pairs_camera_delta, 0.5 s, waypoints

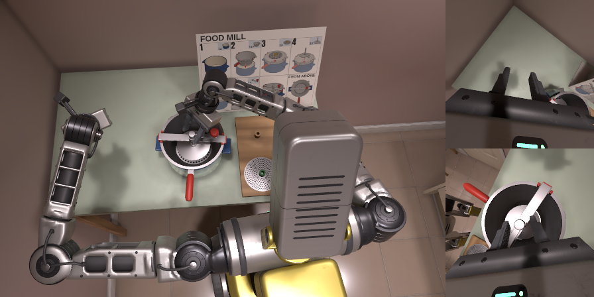R -96 -48 1055, -36 60 71, -69 -69 24, 42. L -369 -75 957, -25 -17 95, 89 -42 16, 40. Base. Camera 1149, 1 -34 -94

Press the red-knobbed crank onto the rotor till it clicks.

R: position x=+36 y=-1 z=-75 | L: position x=+0 y=+0 z=+0 | base forward=+0 left=+0 turn_left=+0.0
